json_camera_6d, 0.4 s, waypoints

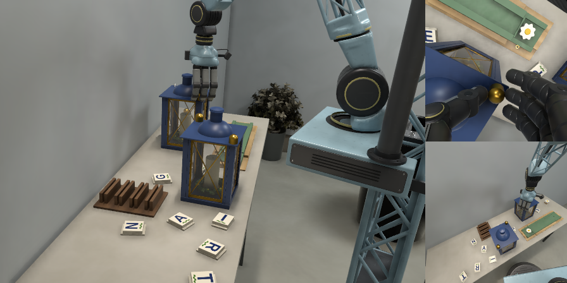R -42 -174 1509, -7 92 38, 24 39 -89, 25, tips 0 -24 176, 30 22 178, 0 23 178, -30 22 178. Camera 651, 7 -92 -38
{"arm": {"position": [-0.042, -0.174, 1.509], "rotation": [0.968, -0.029, 0.250, 0.241, 0.388, -0.890], "gripper": 0.025, "thumb": [0.000, -0.024, 0.176], "index": [0.030, 0.022, 0.178], "middle": [0.000, 0.023, 0.178], "ring": [-0.030, 0.022, 0.178]}}

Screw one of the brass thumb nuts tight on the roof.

{"arm": {"position": [-0.043, -0.174, 1.509], "rotation": [0.987, 0.001, 0.160, 0.147, 0.385, -0.911], "gripper": 0.006, "thumb": [0.000, -0.008, 0.170], "index": [0.030, 0.013, 0.175], "middle": [0.000, 0.014, 0.175], "ring": [-0.030, 0.013, 0.175]}}
